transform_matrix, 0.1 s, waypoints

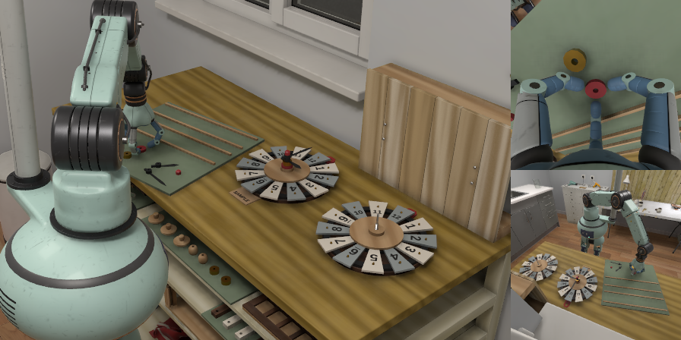R 352 521 14, 0 0 -100, 73 68 0, 39, tips 0 -27 133, 24 13 133, -24 14 133. Base. Camera -432 -1060 974, 52 68 -51, 79 -61 0
matrix: -0.681 0.732 -0.002 0.352 0.732 0.681 -0.003 0.521 -0.001 -0.003 -1.000 0.014; gripper: 0.039; thumb: 0.000 -0.027 0.133; index: 0.024 0.013 0.133; middle: -0.024 0.014 0.133
base: 0.000 0.000 0.000

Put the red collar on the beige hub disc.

matrix: -0.682 0.731 0.000 0.352 0.731 0.682 -0.002 0.521 -0.001 -0.001 -1.000 0.009; gripper: 0.038; thumb: 0.000 -0.027 0.132; index: 0.024 0.013 0.132
base: 0.000 0.001 0.000
